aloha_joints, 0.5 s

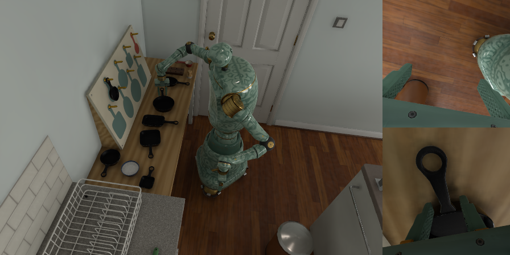R joints 77 66 -84 102 114 -78 -35, 467 -307 817, 1 30 -95, -100 1 0, 44. L joints -42 25 34 124 72 -99 6, 159 457 696, 2 -1 -100, -24 -97 0, 110. Torso joints 268. Base. Camera 543 1344 2218, -13 -67 -73, -99 15 4
[-0.736, 0.429, 0.593, 2.170, 1.257, -1.725, 0.098, 1.00, 1.338, 1.155, -1.464, 1.785, 1.997, -1.369, -0.614, 0.40, 0.268, 0.000, 0.000, 0.000]

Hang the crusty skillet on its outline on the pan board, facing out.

[-0.735, 0.430, 0.592, 2.169, 1.258, -1.725, 0.098, 1.00, 1.292, 1.102, -1.475, 1.768, 1.923, -1.309, -0.599, 0.40, 0.268, 0.000, 0.000, 0.000]
